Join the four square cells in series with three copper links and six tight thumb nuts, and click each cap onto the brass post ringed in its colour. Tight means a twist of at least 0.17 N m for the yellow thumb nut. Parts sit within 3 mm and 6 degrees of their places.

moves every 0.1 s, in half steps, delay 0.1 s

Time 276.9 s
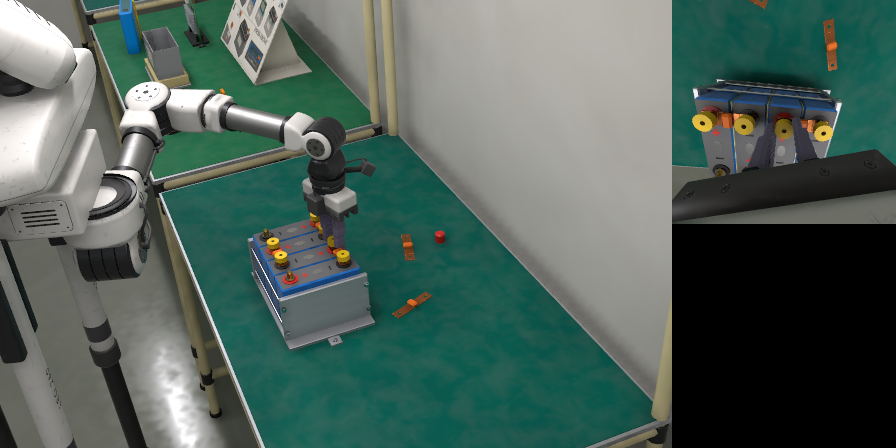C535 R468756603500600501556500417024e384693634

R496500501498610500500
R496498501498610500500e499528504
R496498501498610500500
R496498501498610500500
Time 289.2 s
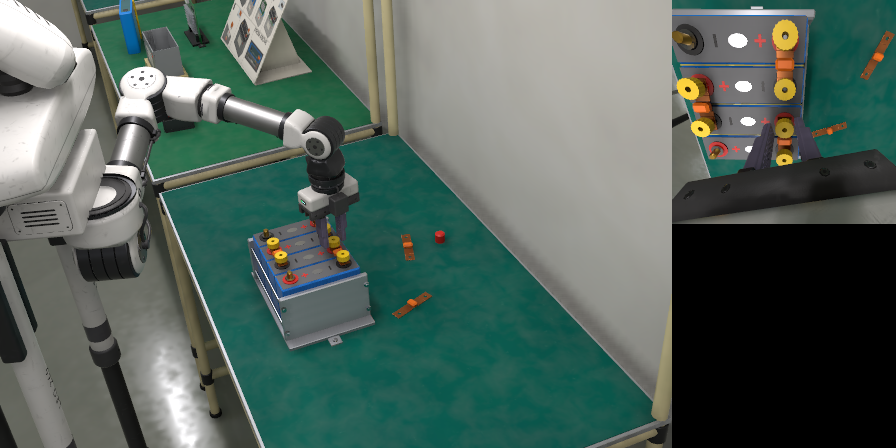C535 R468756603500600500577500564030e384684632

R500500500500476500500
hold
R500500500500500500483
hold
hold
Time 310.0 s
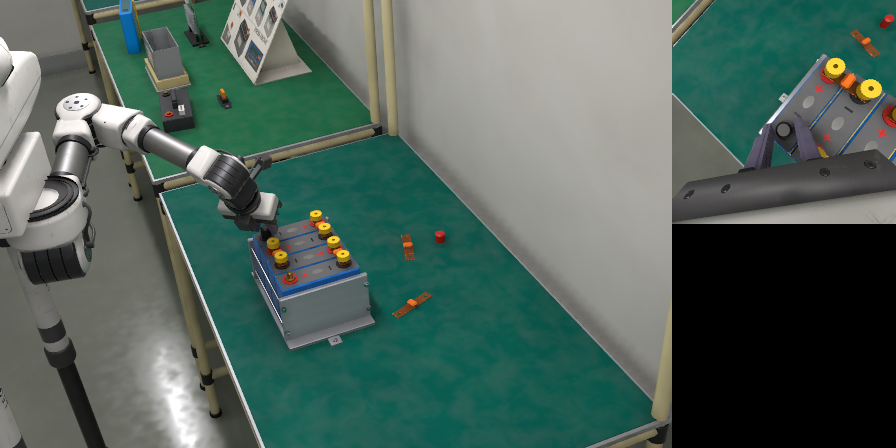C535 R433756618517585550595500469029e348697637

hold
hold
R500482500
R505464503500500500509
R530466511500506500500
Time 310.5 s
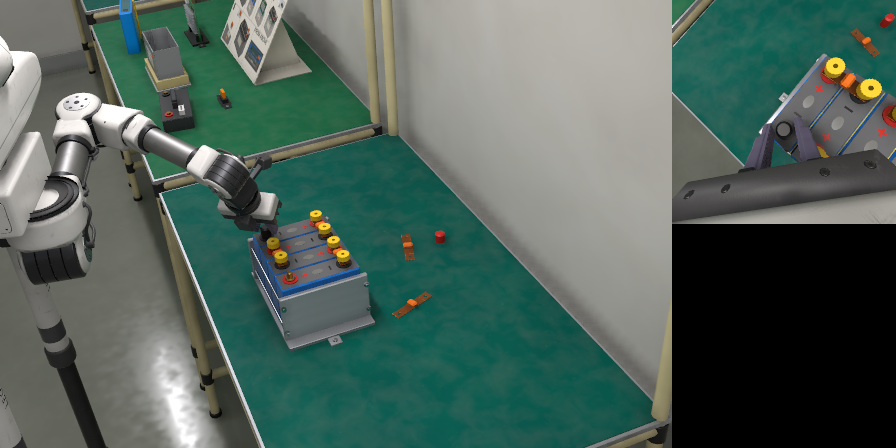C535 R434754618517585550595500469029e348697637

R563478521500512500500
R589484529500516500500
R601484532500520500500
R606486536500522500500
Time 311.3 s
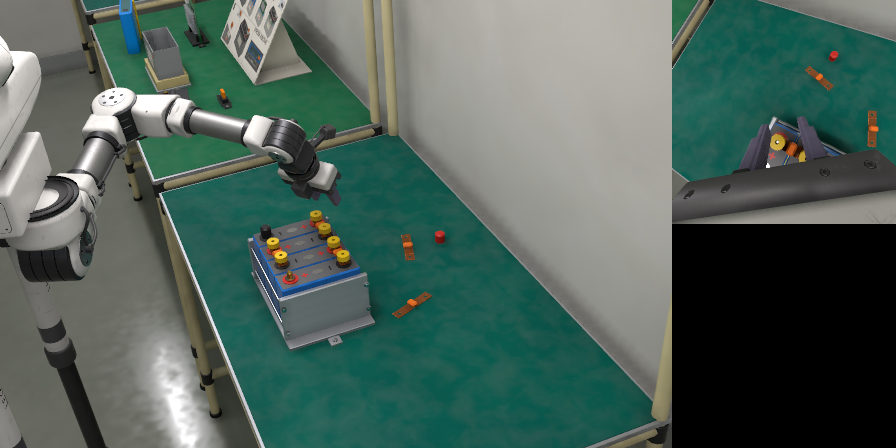C535 R468748630527585545585501448038e368696636

R597554531502524498500
R595556531502524498500
R595556530500522498500
R595556530500522498500
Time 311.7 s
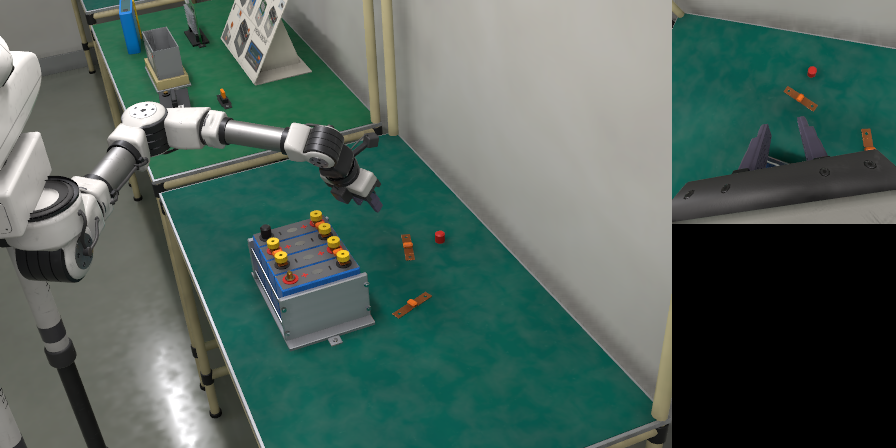C535 R490758637534585540576500434038e382704634

R595556530502522500500
R595556530502522500500
R592556528502520498500
R578552525502518498500
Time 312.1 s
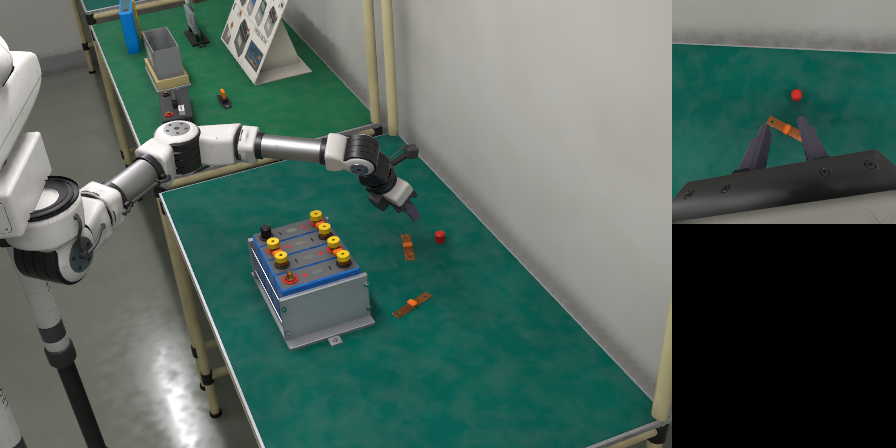C535 R510770643540585534564500423038e397713627

R558544518502516498500
R537534512500512498500
R521526506500508498500
R513516504
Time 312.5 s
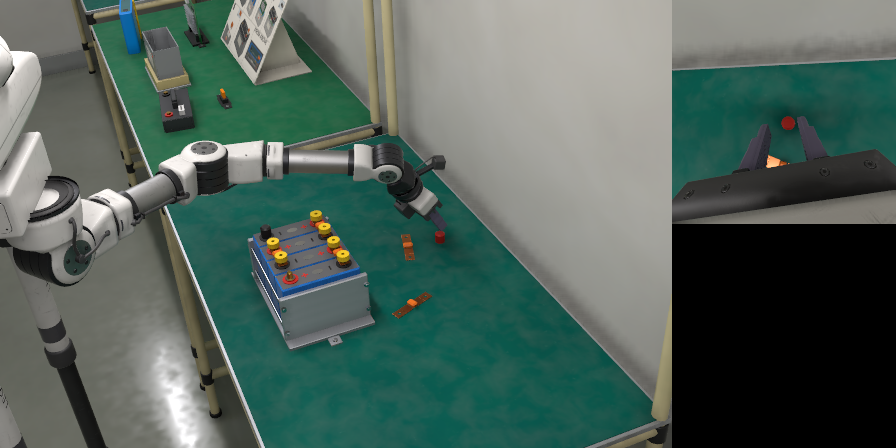C535 R524780648544585529554500416038e409721619

R506510501502502500500
hold
R500502500
hold
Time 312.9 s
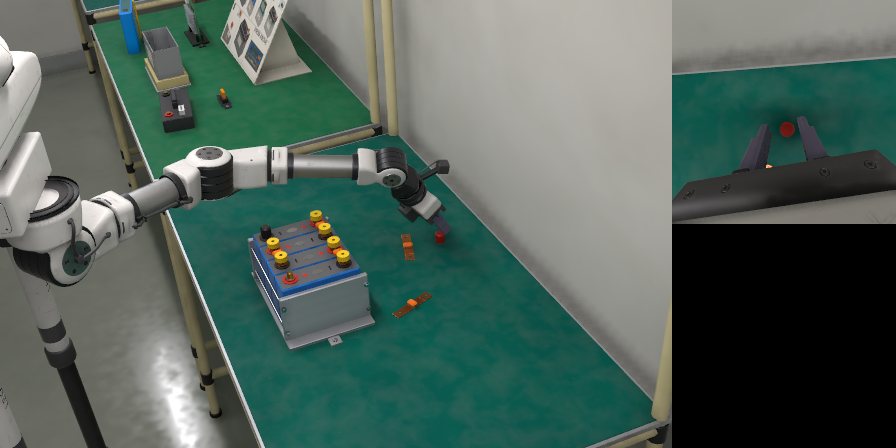C535 R525782648545585529553500415038e410721618

hold
hold
R502510500
R502522500
R502528498
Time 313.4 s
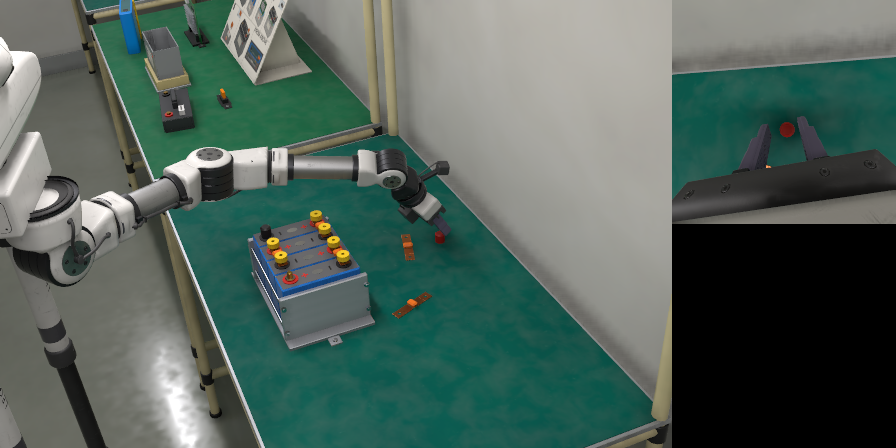C535 R525783648545585529553500415038e410722618

R502526500
R500522500
R500516500
hold
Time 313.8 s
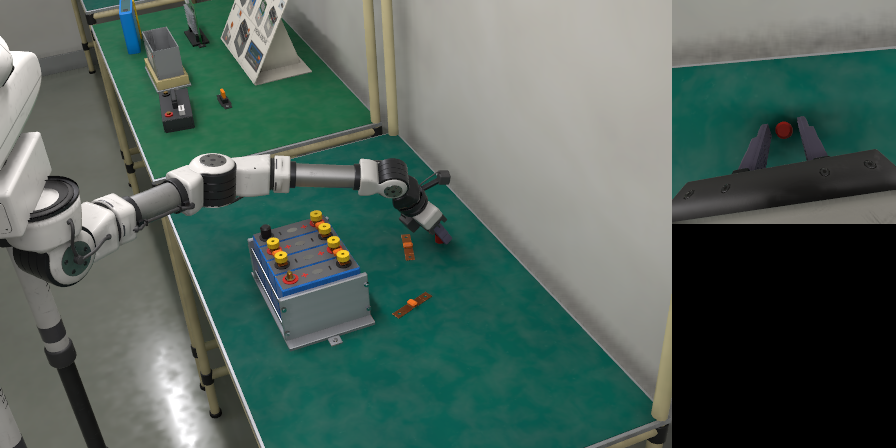C535 R525789648545585528553500415038e411725617

hold
R500500500500500500462
hold
hold
hold
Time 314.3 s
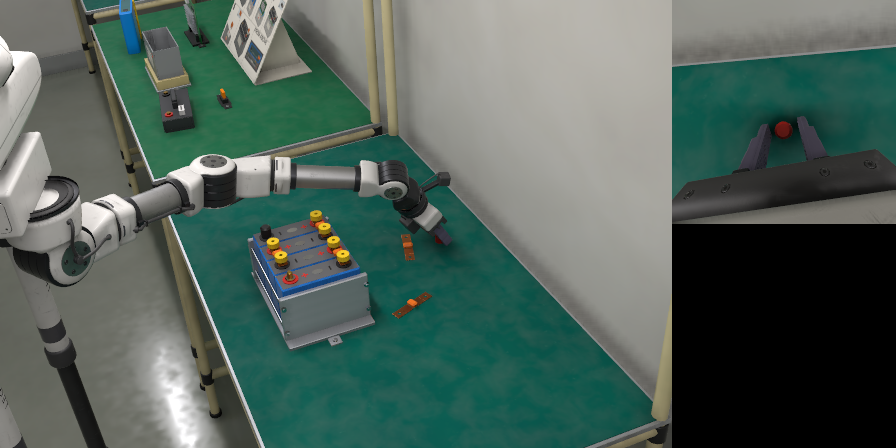C535 R526789648545585528553500415035e411725616

hold
hold
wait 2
R500490502
R496478499
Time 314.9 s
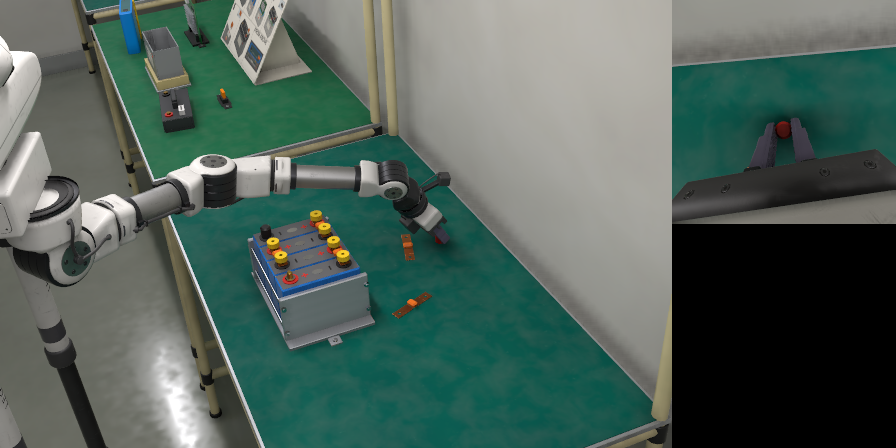C535 R526788648545585528553500415021e411725616

R479466484498496500500
R461458466498492500500
R447446455500488500500
R437436446500486500500
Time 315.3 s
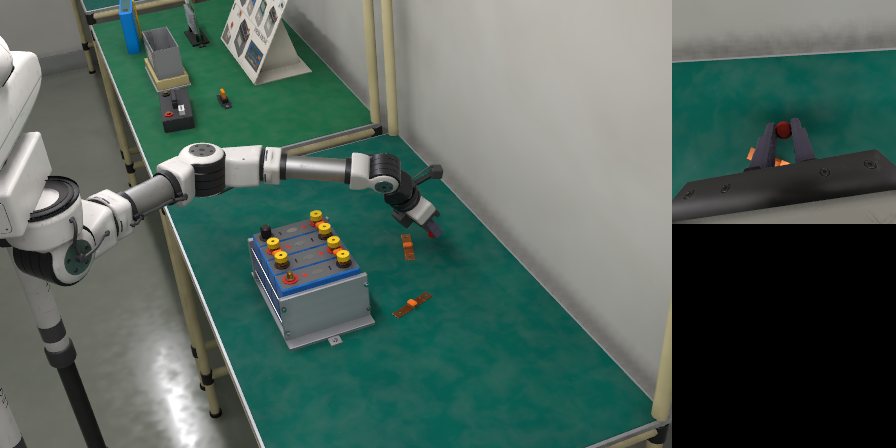C535 R520781643544585530557500418021e406721621

R433432443498486502500
R433432443498486502500
R433434443498486502500
R433434443500486502500
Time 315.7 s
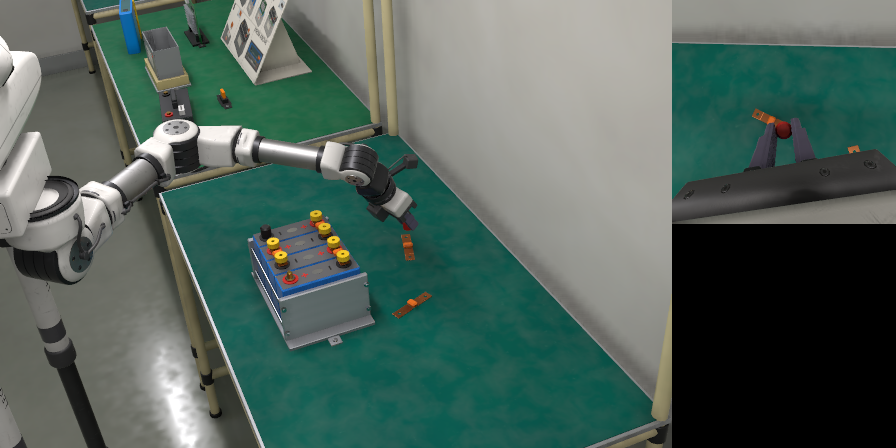C535 R504765629540585535566500425021e392709630

R433434443500486502500
R432436441498486500500
R428444440498484500500
R423456437500484502500
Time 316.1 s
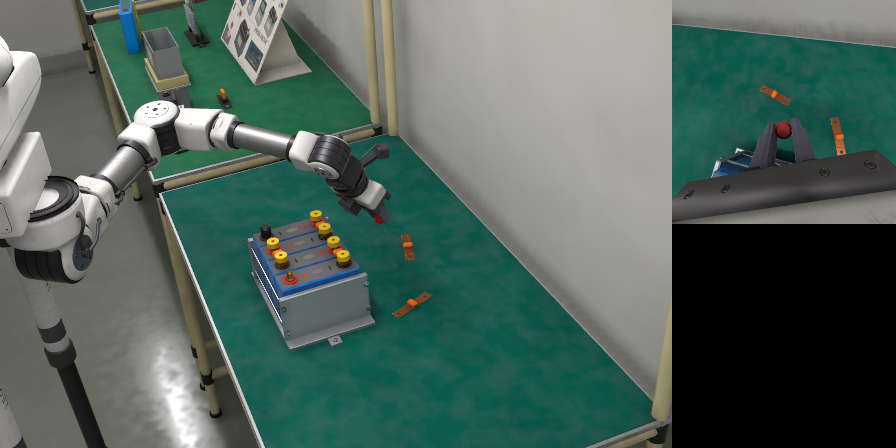C535 R491753619537585538572499431021e387702631

R420472431500486502500
R418486428498486502500
R415498426498486502500
R416500428500484502500
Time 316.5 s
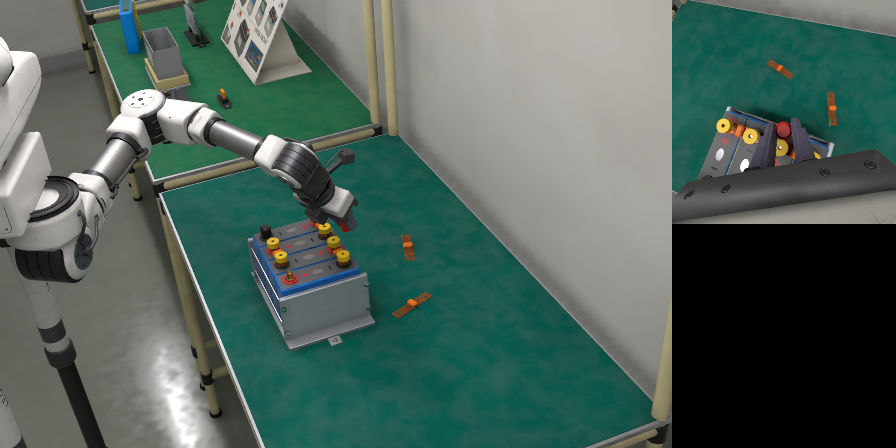C535 R473747604533585542579500439021e382696632

R416500428500484500500
R418502428498486500500e507482493
R430506440498488502500e510460486
R445510453500490502500e512456486
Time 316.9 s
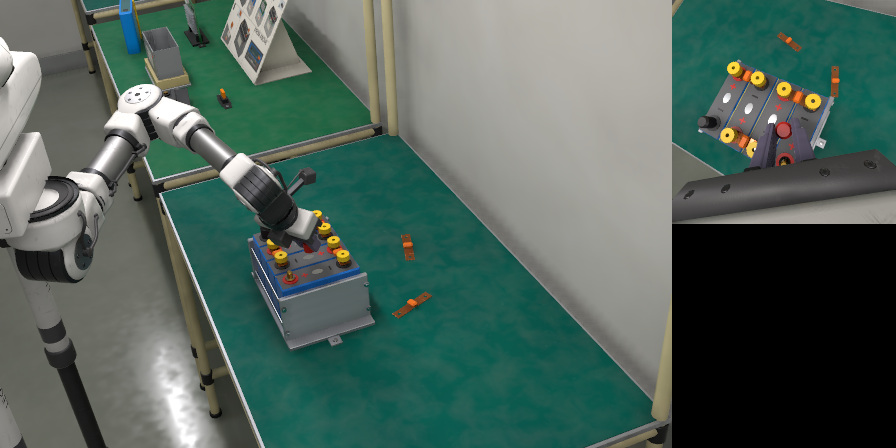C535 R456748589529585545585499448021e381693632

R461512466500492502500
R476514478498494502500
R488510488498496500500
R493506495
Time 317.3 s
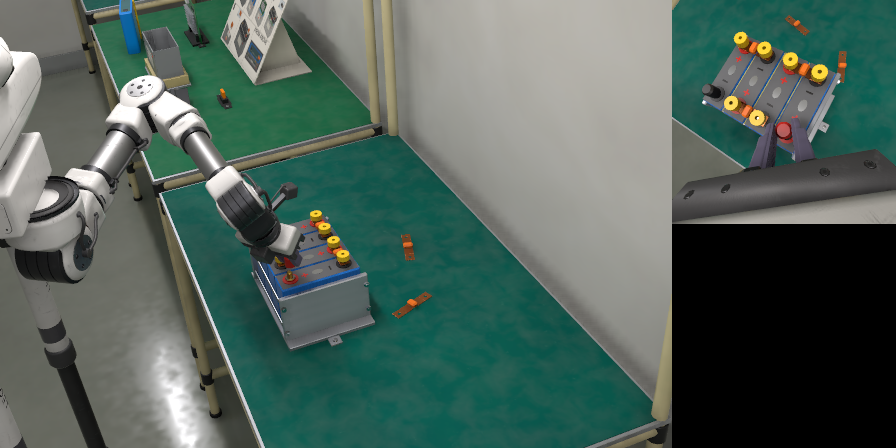C535 R448751582525585547588500453021e384688630

R497504496500498500500
R500502498
R500500500
hold
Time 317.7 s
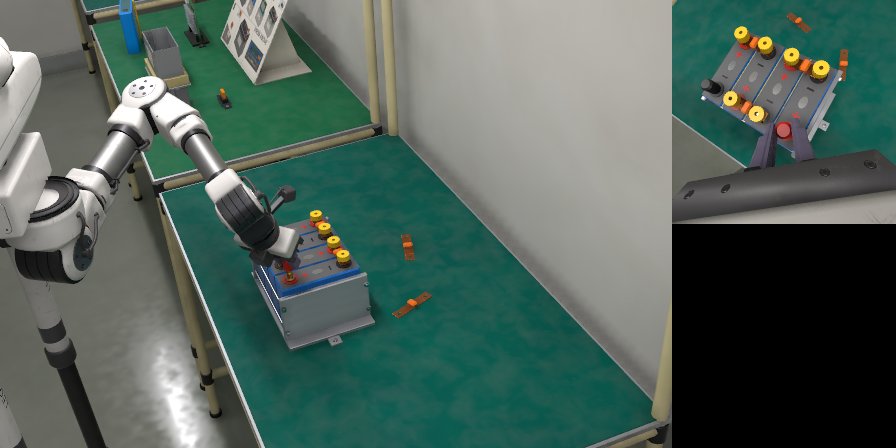C535 R448751582525585547589500454021e385688629

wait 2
R500504500
R500510498
R500512498
R500512500
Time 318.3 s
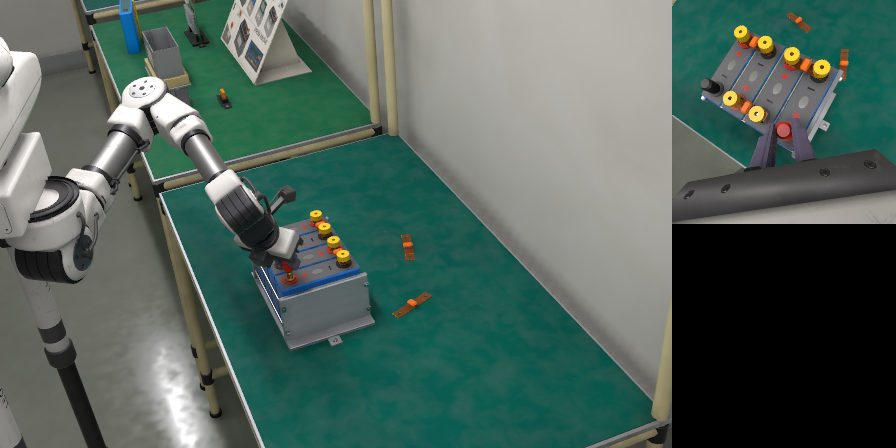C535 R448752582525585547589500454021e385689629

R500512500
R500514500
R500514500
R500514500
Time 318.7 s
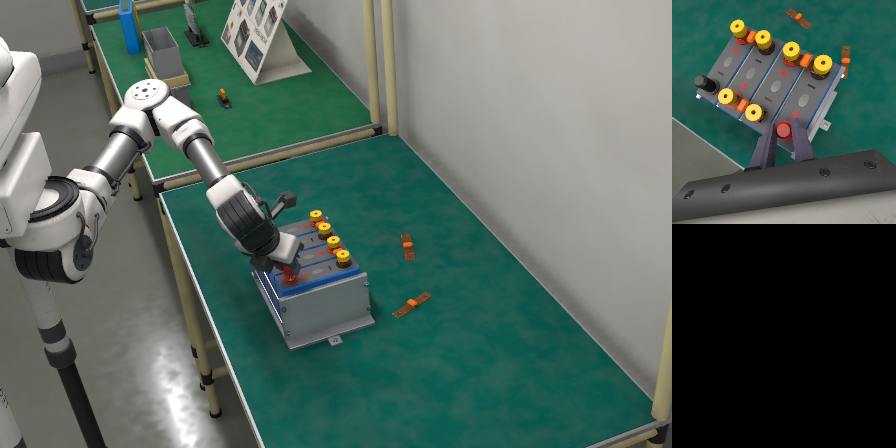C535 R448755582525585547589500454021e386690630

hold
R500504500
hold
R500500500
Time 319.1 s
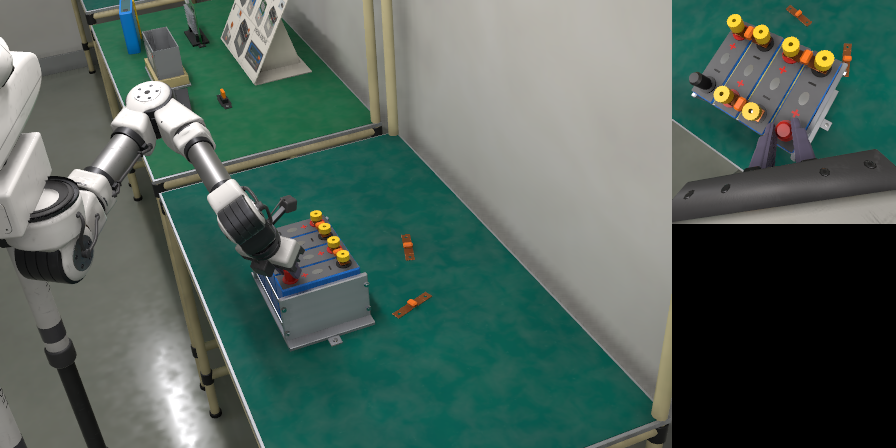C535 R448757582525585547589500454021e386691630

hold
R500504502
R500510502
R500514502
R501516504
R503516504
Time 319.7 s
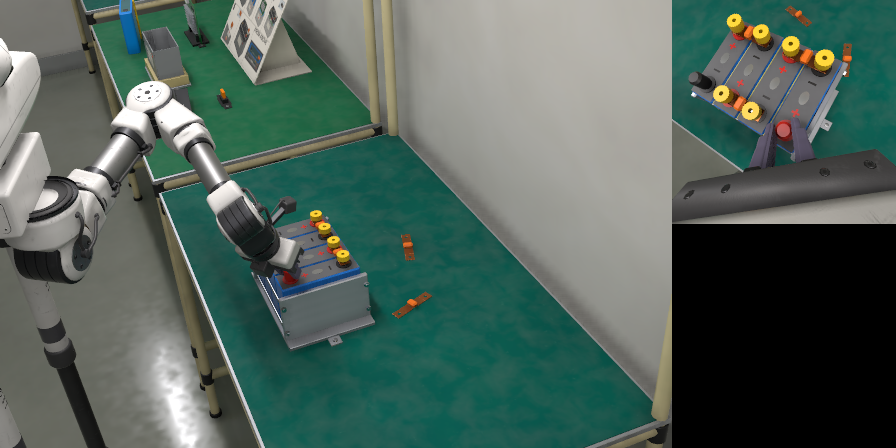C535 R448757582525585547588500453021e386691630

R503514504
R500508502
R500500500
R500496500
R500492500
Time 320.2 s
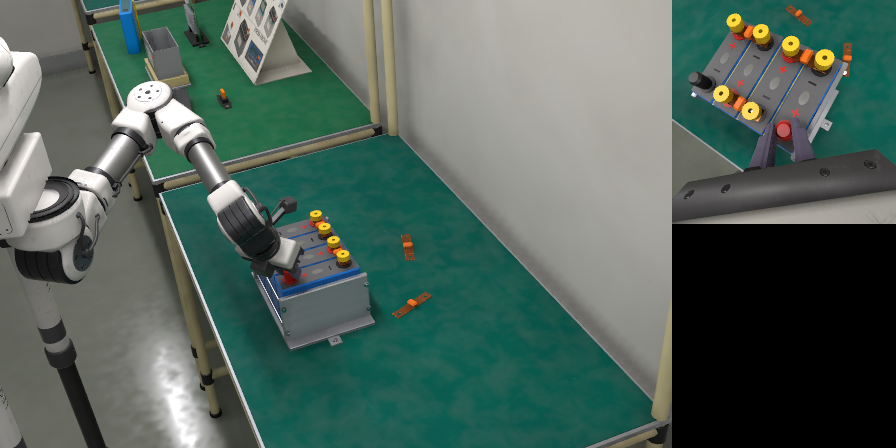C535 R448757582525585547589500453021e386691630

hold
hold
R500490500500500500510
R500490498500500500508
hold
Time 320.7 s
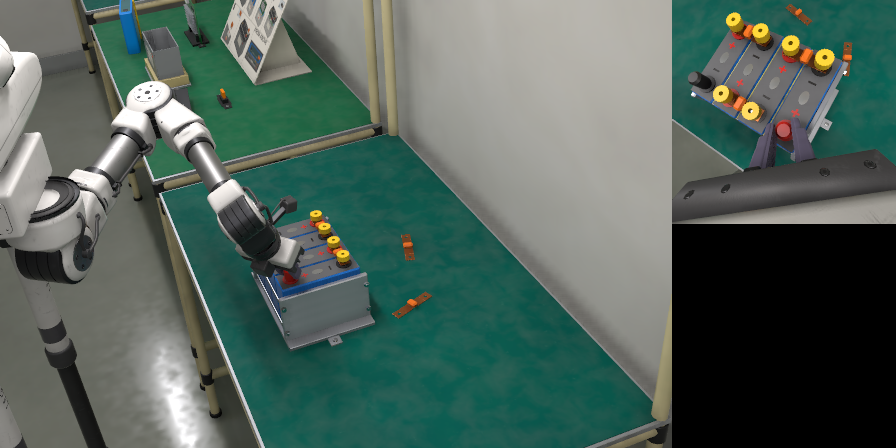C535 R448757582524585546588500453021e386691630

hold
hold
R500504500
hold
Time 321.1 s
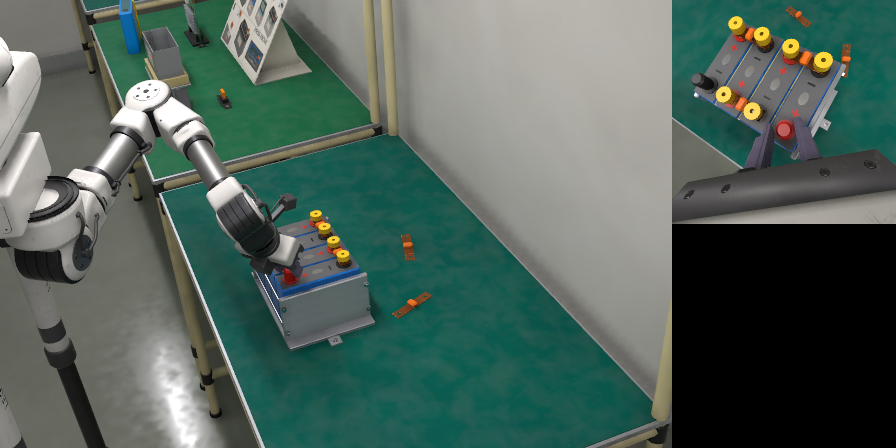C535 R448755581525585547589500453029e386690630

hold
hold
R500484500
R498464500500500500531
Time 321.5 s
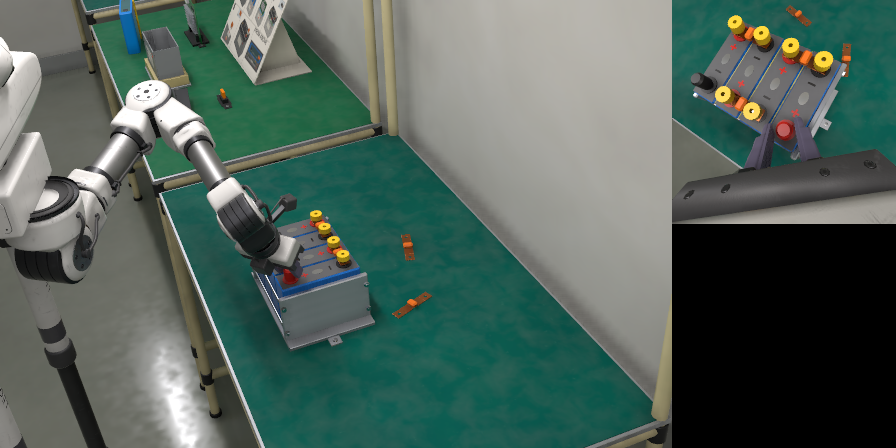C535 R448756581525585547588500453029e386690630

R489438498
R476420492
R457418487
R444430482
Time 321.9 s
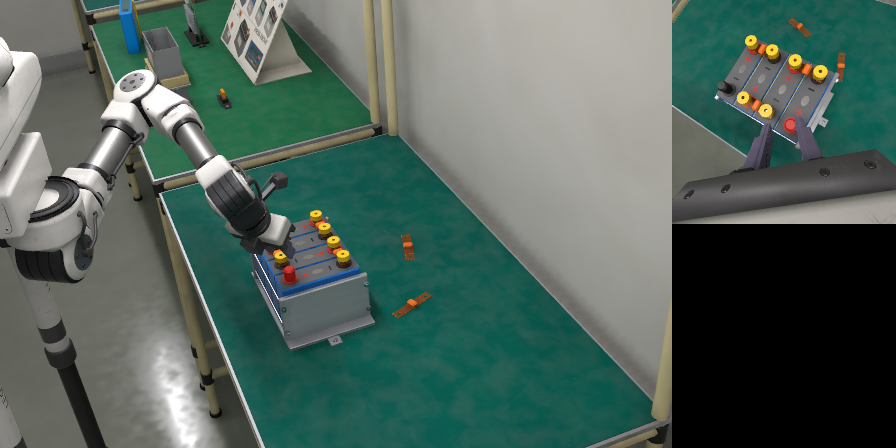C535 R444741580525585546588500453039e382684629

R444444484
R455458486
R468472490
R479482494
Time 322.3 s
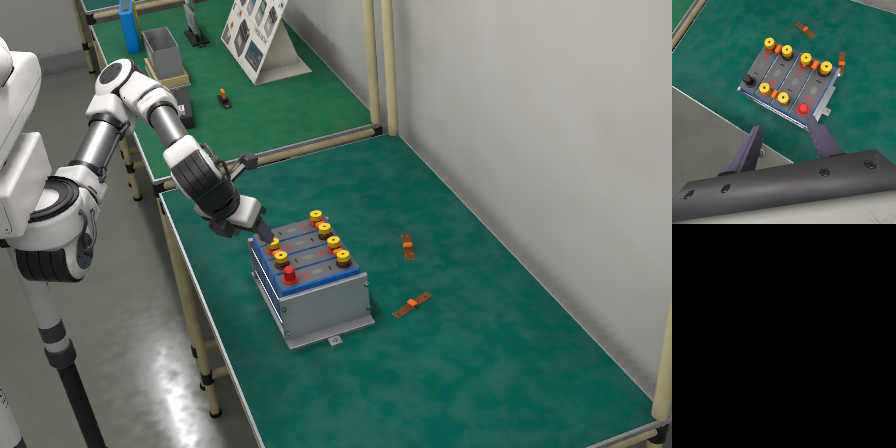C535 R433730577525585547588500453060e376678629

R489492498
hold
R500500500
hold
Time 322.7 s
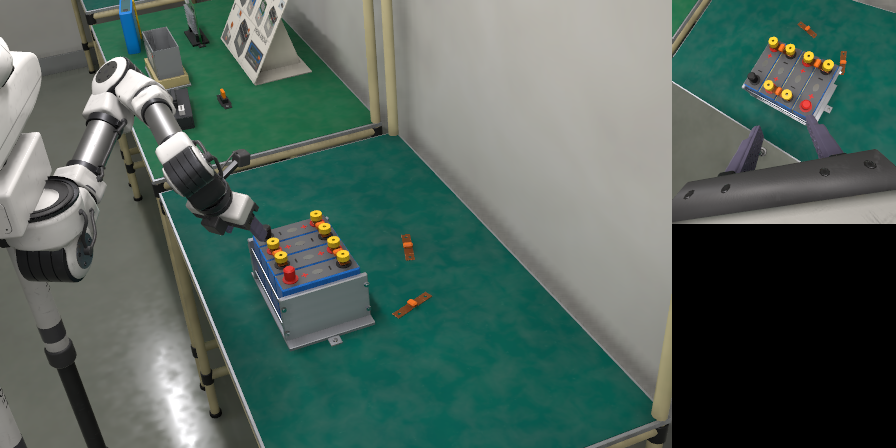C535 R431728576525585547588500453060e374677629

hold
hold
hold
hold
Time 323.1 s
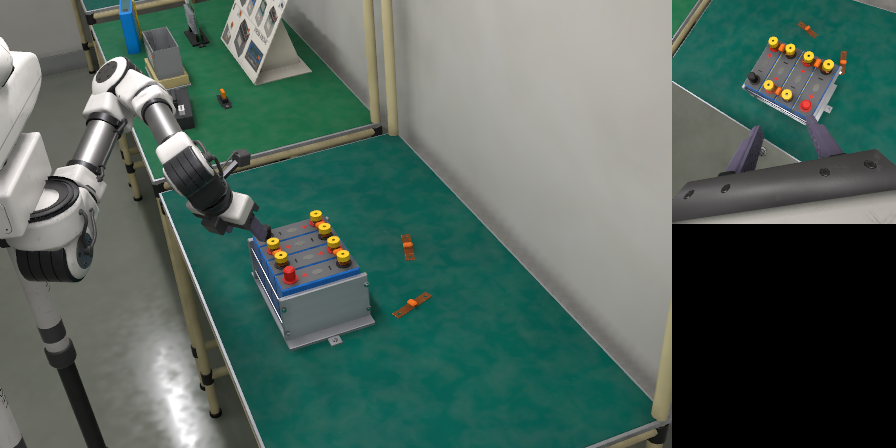C535 R431728576525585547588500453060e374677629

hold
hold
hold
hold
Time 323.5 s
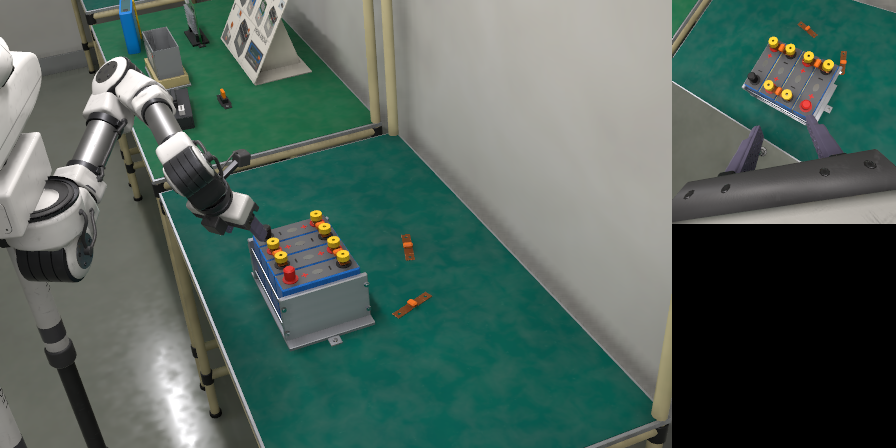C535 R431728576525585547588500453060e374677629

done
